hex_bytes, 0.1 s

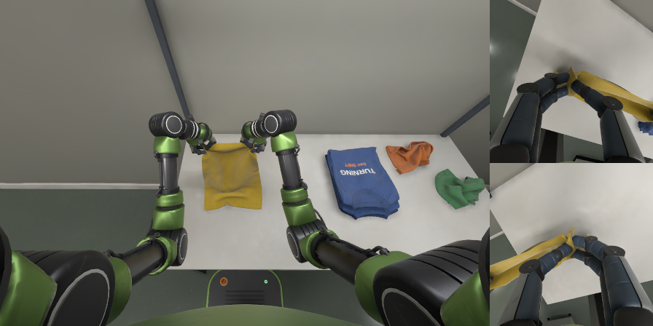R 32 635 481, -1 97 23, 95 8 -30, 0, tips 0 -8 145, 12 9 145, -12 8 146. L -157 635 474, 0 97 23, 93 -8 35, 0, tips 0 7 145, 12 -10 146, -12 -9 146. Base. Head 0 57. Camera 1740, 0 84 54, 100 0 0

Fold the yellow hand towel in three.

8897DA78581082A82CFFF80080080080080080080080080088A83B77F7ED8267EFFFF800800800800800800800800800800800800800800
